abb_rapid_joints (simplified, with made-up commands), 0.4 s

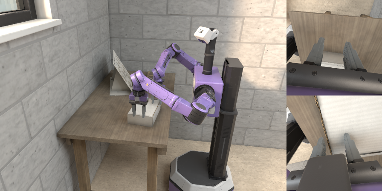R joints 130 -7 73 86 -21 -90 23, 371 138 84, 1 0 -100, 100 -10 1, 44. L joints 135 79 69 99 -20 -145 -17, 436 443 154, 0 0 -100, 100 -10 0, 44. Torso joints 568. Base. Camera 227 1554 801, 15 -89 -43, -99 -17 0
T_ROB_R: MoveAbsJ [129.8,-7.1,72.7,85.6,-21.4,-89.7,22.8], v10, fine, tool0;
T_ROB_R: g_MoveTo 43.8;
T_ROB_L: MoveAbsJ [134.7,78.8,69.0,98.6,-20.0,-145.1,-17.2], v10, fine, tool0;
T_ROB_L: g_MoveTo 44.1;
Set_torso [567.6];
Set_base [0.0,0.0,0.0];

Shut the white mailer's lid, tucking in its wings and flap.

T_ROB_R: MoveAbsJ [133.3,1.8,77.0,95.2,-32.9,-85.6,17.8], v100, fine, tool0;
T_ROB_R: g_MoveTo 49.8;
T_ROB_L: MoveAbsJ [134.9,78.8,68.9,98.8,-19.8,-145.3,-17.0], v10, fine, tool0;
